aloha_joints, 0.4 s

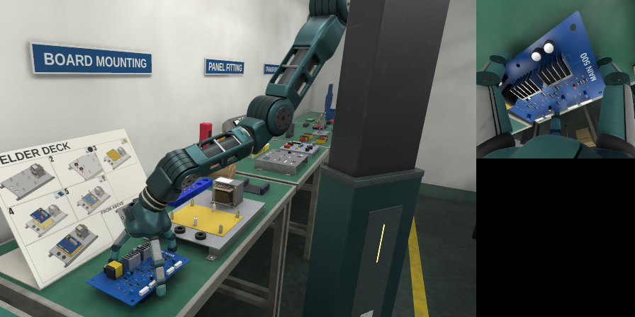R joints -101 30 45 -31 -49 -125, 20 497 828, -3 -2 -100, -48 -88 3, 140, tips 0 -83 152, 62 36 156, -70 40 153. Torso joints 802. Base. Camera -623 646 1270, 84 -47 -27, -47 -88 6
[-1.765, 0.529, 0.793, -0.540, -0.847, -2.174, 0.95, 0.000, -0.083, 0.152, 0.062, 0.036, 0.156, -0.070, 0.040, 0.153, 0.802, 0.000, 0.000, 0.000]

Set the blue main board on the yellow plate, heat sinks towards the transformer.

[-1.763, 0.516, 0.847, -0.522, -0.879, -2.202, 0.85, -0.001, -0.067, 0.156, 0.054, 0.030, 0.158, -0.053, 0.021, 0.158, 0.802, 0.000, 0.000, 0.000]
